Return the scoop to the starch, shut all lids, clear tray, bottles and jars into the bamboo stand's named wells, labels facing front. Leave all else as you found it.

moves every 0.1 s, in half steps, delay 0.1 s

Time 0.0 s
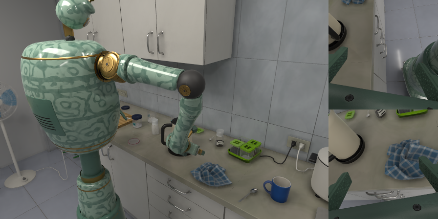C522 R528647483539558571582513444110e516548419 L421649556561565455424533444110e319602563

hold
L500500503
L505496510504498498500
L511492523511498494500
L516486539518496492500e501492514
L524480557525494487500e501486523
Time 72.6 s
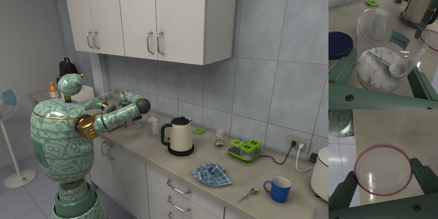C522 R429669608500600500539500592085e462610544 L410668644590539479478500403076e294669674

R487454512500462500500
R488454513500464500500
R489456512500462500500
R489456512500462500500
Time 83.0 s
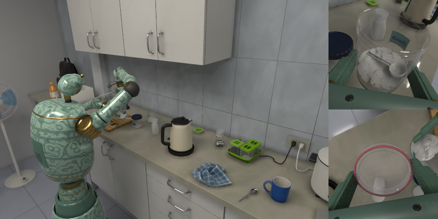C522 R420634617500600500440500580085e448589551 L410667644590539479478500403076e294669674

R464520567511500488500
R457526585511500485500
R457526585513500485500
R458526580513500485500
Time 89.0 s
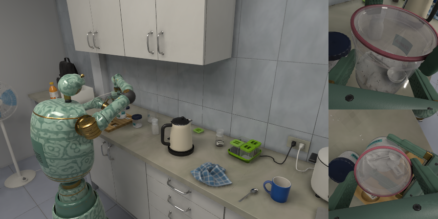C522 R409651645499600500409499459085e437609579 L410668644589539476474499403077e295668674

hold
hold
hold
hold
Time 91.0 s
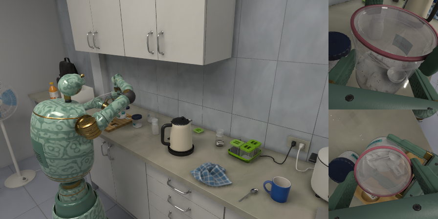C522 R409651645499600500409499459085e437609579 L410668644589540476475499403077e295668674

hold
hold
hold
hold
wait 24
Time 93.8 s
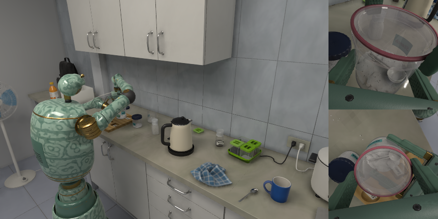C522 R409651645499600500409499459085e437609579 L410668644589540476475499403077e295668674

hold
hold
hold
hold
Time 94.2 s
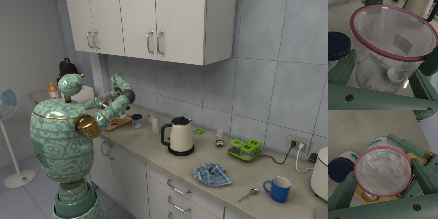C522 R409651645499600500409499459085e437609579 L410668644589540476475499403077e295668674

hold
hold
hold
hold
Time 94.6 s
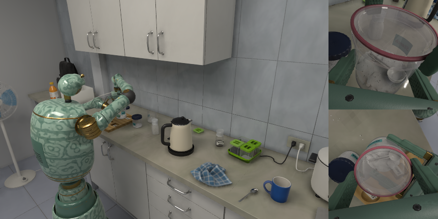C522 R409651645499600500409499459085e437609580 L410668644589540476475499403077e295668674

hold
hold
hold
hold
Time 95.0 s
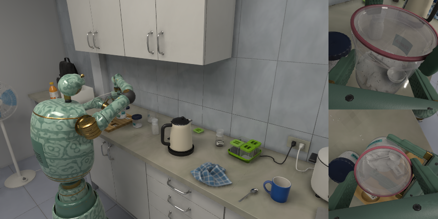C522 R409651645499600500409499459085e437609580 L410668644589540476475499403077e295668674

hold
hold
hold
hold
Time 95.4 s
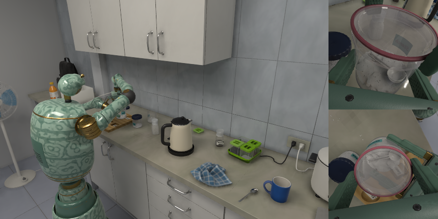C522 R409651645499600500409499459085e437609580 L410668644589540476475499403077e295668674

hold
hold
hold
hold
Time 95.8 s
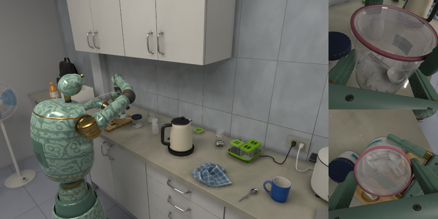C522 R409651645499600500409499459085e437609580 L410668644589540476475499403077e295668674

hold
hold
hold
hold
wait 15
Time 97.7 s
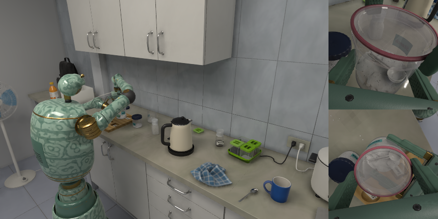C522 R409651645499600500409499459085e437609580 L410668644589540477475499403077e295668674

hold
hold
hold
hold
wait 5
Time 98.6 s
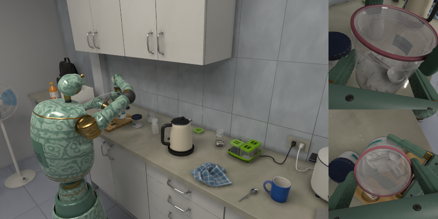C522 R409651645499600500409499459085e437609580 L410668644589540477475499403077e295668674

hold
hold
hold
hold
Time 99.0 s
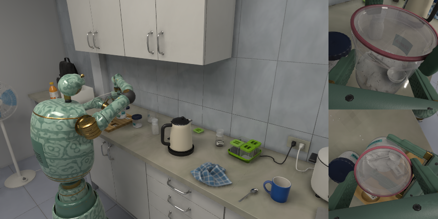C522 R409651645499600500409499459085e437609580 L410668644589540477475500403077e295668674

L496498502501494499523
hold
hold
L500500500
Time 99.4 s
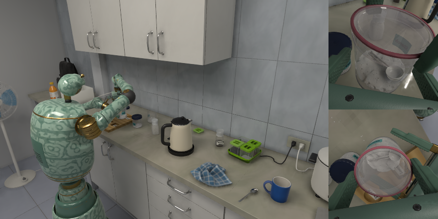C522 R409652645500600500407500463085e437609580 L410667644589539478476500403100e294668674

L478490504
L437472513
L406462524
L398462530
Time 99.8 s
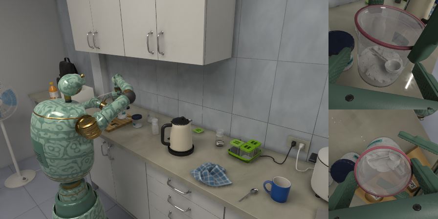C522 R410652645500600500407500463085e437609580 L404665646590539479477500403100e288666674

R500516492 L403472542
R502546480 L411488560
R503570470 L435496555
R502576467 L468498530501500499500
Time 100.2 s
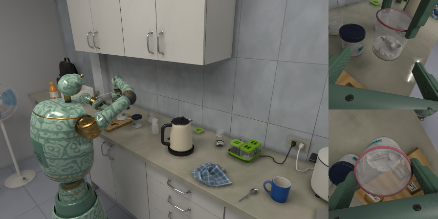C522 R409656643500600500407500463085e440612579 L384659655590539479477500403100e264652670

R504576466e534558482 L492498509
R504576466
R500558473
R499528486
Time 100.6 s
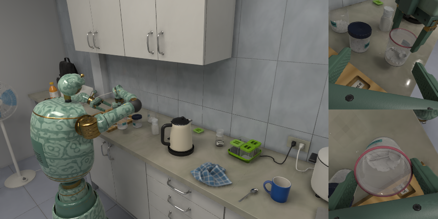C522 R410675636500600500407500463085e448626574 L380659659590539479477501403100e259647668

hold
R499498499
hold
hold
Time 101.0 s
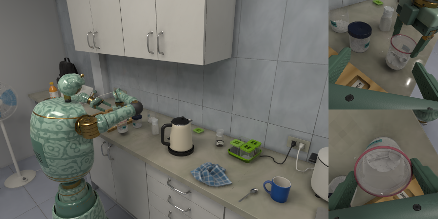C522 R410677635500600500407500463085e448626574 L380659659590539479477501403100e259647668

hold
hold
L500498497
hold
